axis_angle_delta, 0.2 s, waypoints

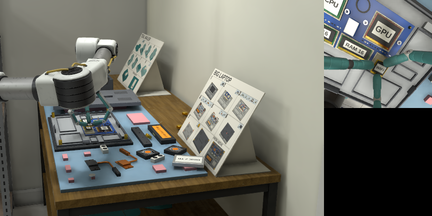R 509 -84 36, 0 1 -100, -3 -100 -1, 21, tips 0 -15 166, 17 8 167, -16 8 167. Base. Camera 255 -1649 553, 31 91 -27, 95 -32 1

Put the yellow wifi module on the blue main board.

position: 0.0 0.3 -0.1; rotation: 0.81 -0.55 -0.18 0.2; gripper: 0.7; thumb: 0.0 0.0 0.0; index: -0.5 -0.1 -0.2; middle: 0.5 -0.1 -0.2
